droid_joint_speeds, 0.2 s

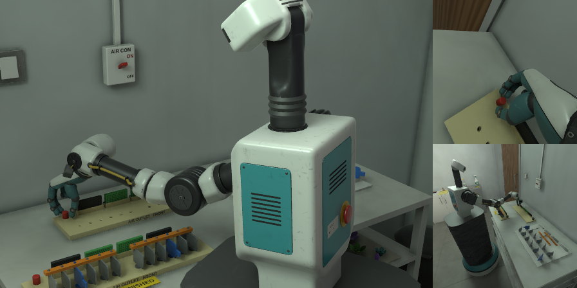R joints 58 -5 47 -1 -62 -2, 730 -175 36, 2 0 -100, 100 9 2, 26, tips 15 26 124, 24 67 125, 6 67 125, -10 40 65, -22 40 58. Torso joints 278. Base. Camera -387 962 822, 47 -81 -35, -86 -51 2

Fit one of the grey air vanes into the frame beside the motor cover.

[-0.07, 0.00, 0.40, 0.00, -0.34, -0.01, 0.74, 0.000, 0.000, 0.000, 0.001, -0.006, 0.000, 0.000, 0.000, 0.000, 0.000, 0.000, 0.000, 0.000, 0.000, 0.000, 0.000, 0.000, 0.000, 0.00]
